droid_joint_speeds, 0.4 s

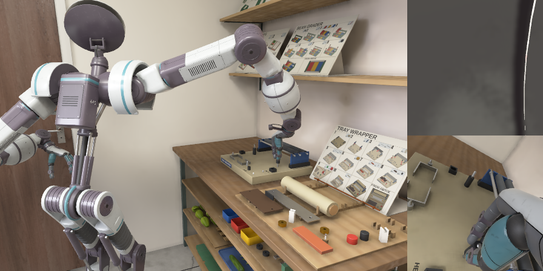R joints 20 113 -54 91 14 30 76, 441 -769 926, 3 2 -100, 95 31 3, 8, tips 22 43 153, 30 70 155, 6 73 154. L joints -25 31 34 130 98 -102 -63, 154 340 845, -36 -28 -89, -25 95 -19, 93, tips 21 -1 153, 30 -115 154, 6 -115 154. Torso joints 495. Base. Camera -1045 -809 1397, 93 27 -24, 28 -96 -2

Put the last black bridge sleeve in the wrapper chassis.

[-0.01, -0.04, 0.01, -0.02, -0.01, -0.02, -0.01, 1.00, 0.000, 0.000, 0.000, 0.000, 0.000, 0.000, 0.000, 0.000, 0.000, 0.00, 0.00, 0.00, 0.00, 0.00, 0.00, 0.00, 0.22, 0.000, 0.000, 0.000, 0.000, 0.000, 0.000, 0.000, 0.000, 0.000, 0.000, 0.000, 0.000, 0.000]
